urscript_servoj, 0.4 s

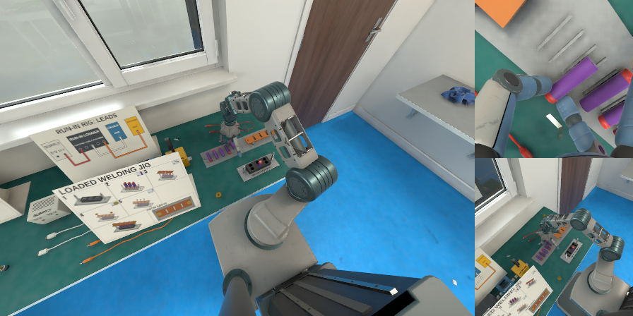R joints 71 -83 51 83 1 43 -83, 574 -59 23, 5 0 -100, -8 100 0, 15, tips 0 -16 158, 122 0 140, 0 18 157, -122 0 140. Torso joints 540. Base. Head -23 57. Camera 4 136 769, 50 -21 -84, -39 -92 0
servoj([1.2389, -1.4540, 0.8971, 1.4416, 0.0094, 0.7560, -1.4437])
rq_move(231)
set_thumb([0.000, -0.016, 0.158])
set_index([0.122, 0.000, 0.140])
set_middle([0.000, 0.018, 0.157])
set_ring([-0.122, 0.000, 0.140])
set_torso([0.540])
set_base([0.000, 0.000, 0.0000])
set_head([-0.3987, 1.0005])

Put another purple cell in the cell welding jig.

servoj([1.1848, -1.3929, 0.9294, 1.3791, 0.0107, 0.7851, -1.4518])
rq_move(226)
set_thumb([0.000, -0.018, 0.158])
set_middle([0.000, 0.020, 0.157])
set_head([-0.3984, 0.9992])
